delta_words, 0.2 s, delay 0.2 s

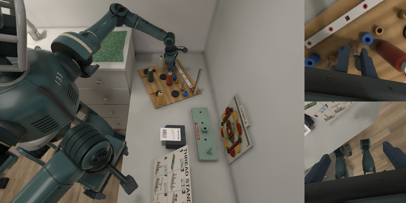R -123 484 104, 0 100 0, -41 0 -91, 110. L 108 782 806, 16 99 -7, -40 0 -92, 22. Base. Camera 858, -3 82 57, 100 4 0

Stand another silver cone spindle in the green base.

R right 0 L right 0 close 16 B500500500
